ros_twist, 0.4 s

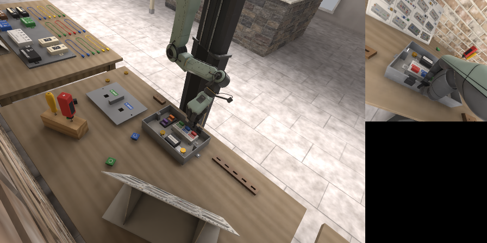R 169 325 62, 7 1 -100, 99 14 7, 2, tips 21 41 148, 23 71 150, 8 54 76, -14 52 67. Base. Camera 728 876 835, -47 -53 -71, -84 51 17

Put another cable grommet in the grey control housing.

twist: {linear: {x: -0.001, y: -0.001, z: -0.023}, angular: {x: 0.00, y: 0.00, z: 0.00}}
gripper: {position: 0.000}
thumb: {thumb_x: 0.000, thumb_y: 0.000, thumb_z: 0.000}
index: {index_x: 0.000, index_y: 0.000, index_z: 0.000}
middle: {middle_x: 0.000, middle_y: 0.000, middle_z: 0.000}
ring: {ring_x: 0.000, ring_y: 0.000, ring_z: 0.000}
cmd_vel: {linear: {x: 0.000, y: 0.000}, angular: {z: 0.000}}
